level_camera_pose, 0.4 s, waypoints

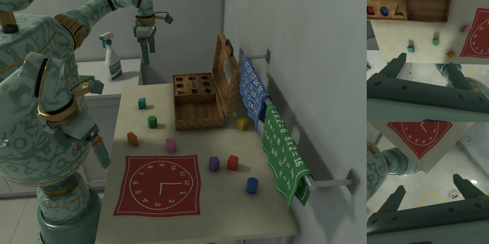R -234 455 500, 9 98 15, 86 0 -51, 110. L -147 498 1090, 0 100 -1, -13 0 -99, 94. Base. Camera 805, -2 60 80, 100 4 0
R442614375509598515586500449110 L463625522500600499487500401094 B500500500

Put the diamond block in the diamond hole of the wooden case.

L461645536502600500504500400078
